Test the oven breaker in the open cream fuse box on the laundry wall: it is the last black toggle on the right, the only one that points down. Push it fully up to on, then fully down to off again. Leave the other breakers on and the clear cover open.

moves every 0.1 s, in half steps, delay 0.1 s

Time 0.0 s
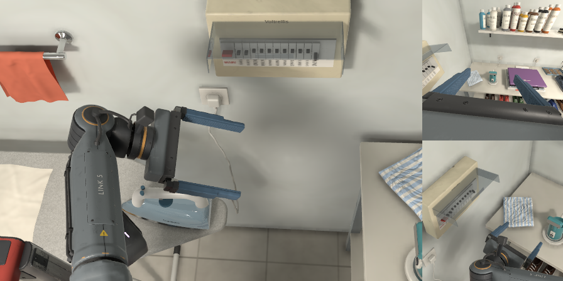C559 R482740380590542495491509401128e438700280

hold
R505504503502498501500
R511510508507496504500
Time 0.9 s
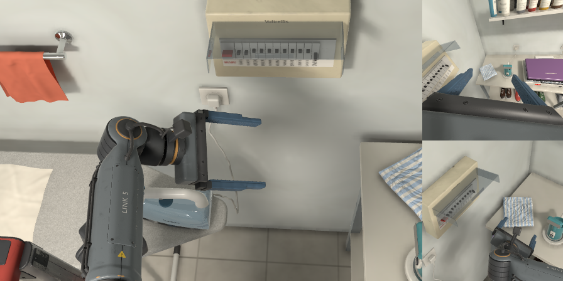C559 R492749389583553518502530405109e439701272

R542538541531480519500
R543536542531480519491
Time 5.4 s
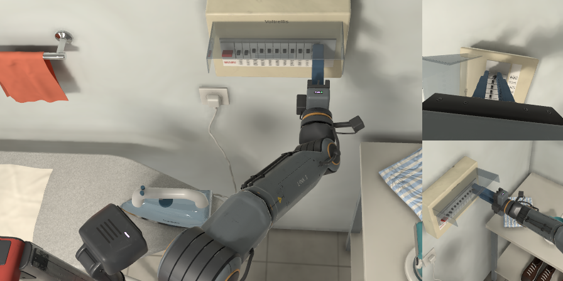C559 R528765463511500599500600500024e466711319

R500522500
R500522500
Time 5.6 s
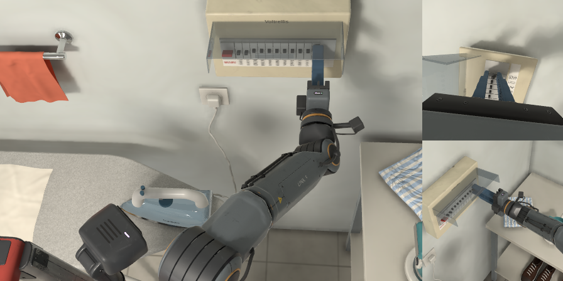C559 R528766463511500599500600500024e466711320

R500520500
R502520501
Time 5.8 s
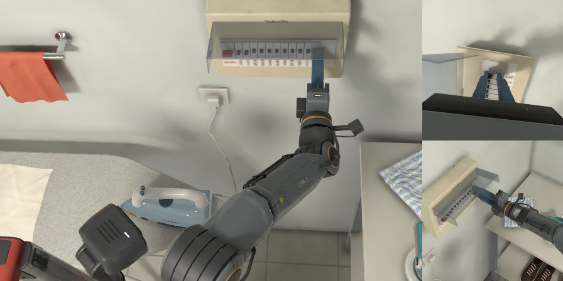C559 R527768463511500599500600500025e467712320

R501516503
R500508500
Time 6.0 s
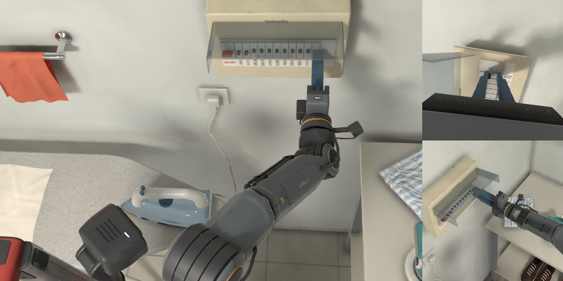C559 R528771463511500599500600500024e467712321

hold
hold
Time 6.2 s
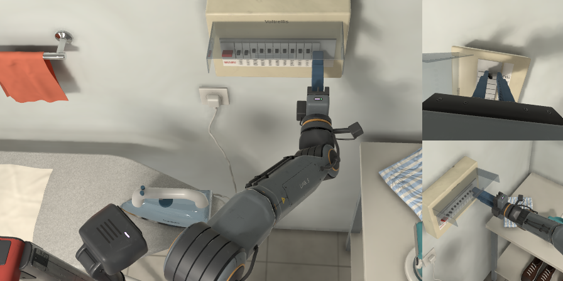C559 R528771463511500599500600500024e468713322

R498502487500500500514
R497502471500500500540
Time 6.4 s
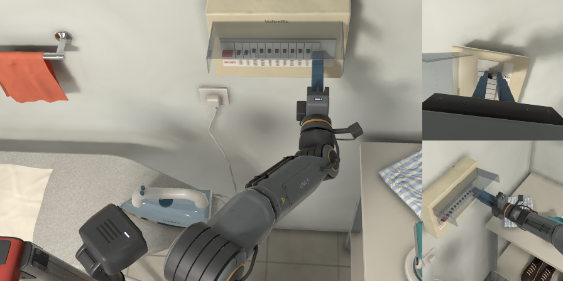C559 R528771463511500599500600500024e468713322

R494498444500500500540
R491498425500500500540
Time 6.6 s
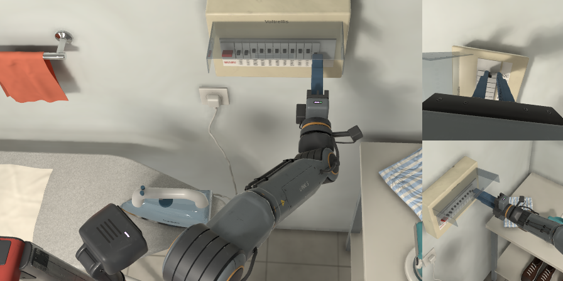C559 R527772460511500599500600500028e467712320

R491498411500500500525
R491500411
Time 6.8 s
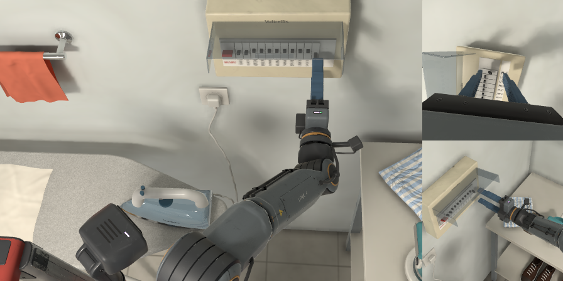C559 R526772453511500599500600500064e465709315

R491500411
R489500415
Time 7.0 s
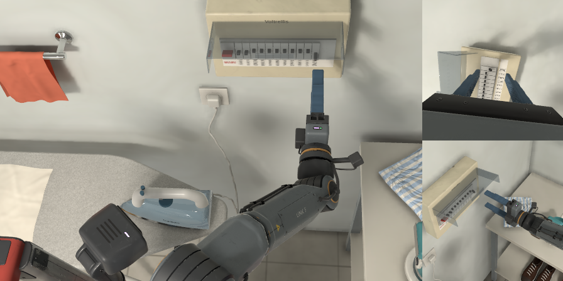C559 R525772443511500599500600500075e462707309

R493500428
R494498444
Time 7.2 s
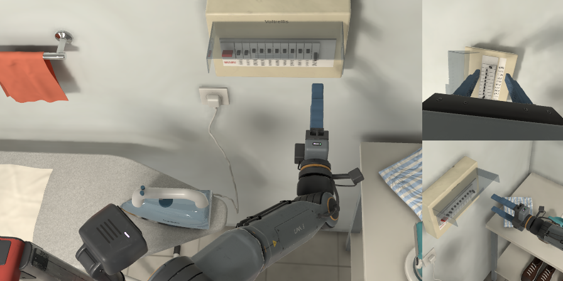C559 R524772434511500599500600500074e460705304

R497500469
R497500485
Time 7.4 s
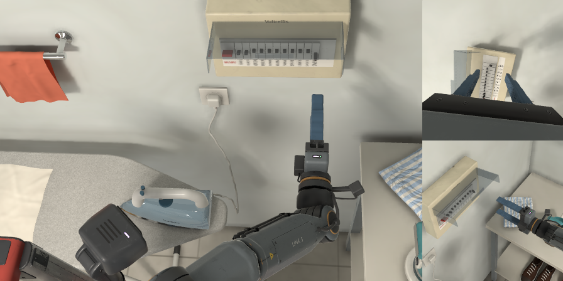C559 R524772428511500599500600500074e458704301

hold
hold
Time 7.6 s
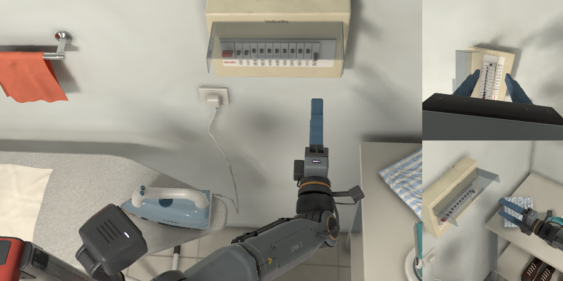C559 R523772426511500599500600500074e457703300

hold
hold
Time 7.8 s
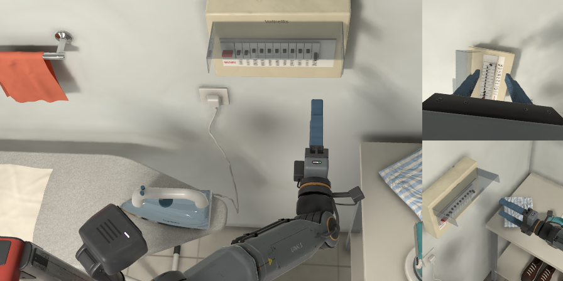C559 R523772426511500599500600500074e457703299

hold
hold
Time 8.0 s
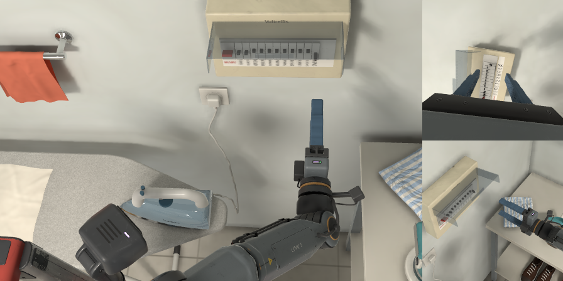C559 R523772426511500599500600500074e457703299

hold
hold
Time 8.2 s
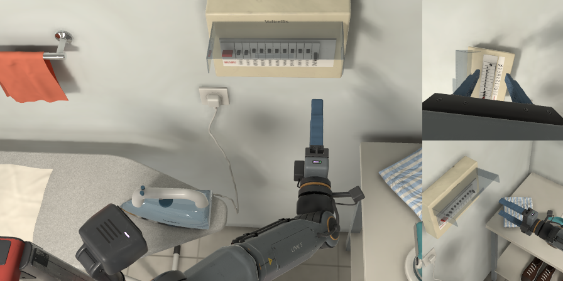C559 R523772426511500599500600500074e457703300

hold
hold
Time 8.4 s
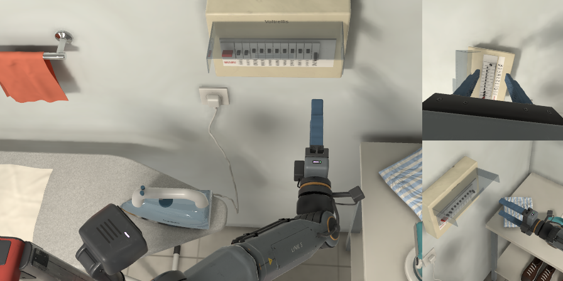C559 R523772426511500599500600500074e457703300

done
